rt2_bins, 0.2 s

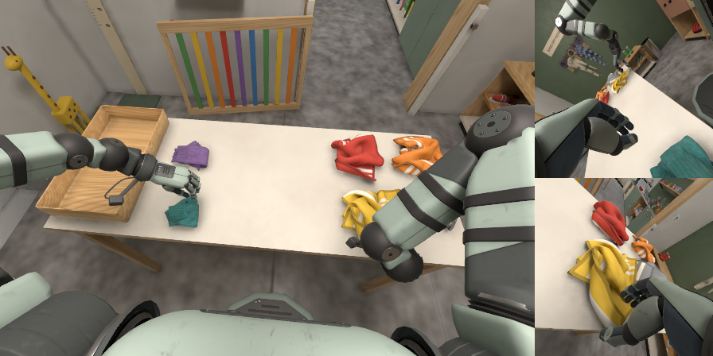R 333 -269 51, 0 1 -100, 84 -54 -1, 55, tips 13 5 104, 18 73 105, 3 73 105, -10 73 102. L 400 240 125, 3 -18 -98, -7 98 -18, 6, tips 13 -30 104, 18 -48 105, 3 -49 106, -11 -49 102. Base. Head 5 58. Camera 123 10 686, 52 4 -85, 9 -100 0

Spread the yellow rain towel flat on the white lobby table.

0 127 127 119 128 128 128 82 128 128 128 128 128 128 128 128 128 128 128 128 128 127 128 128 128 128 237 128 128 128 128 128 128 128 128 128 128 128 128 128 128 128 128 128
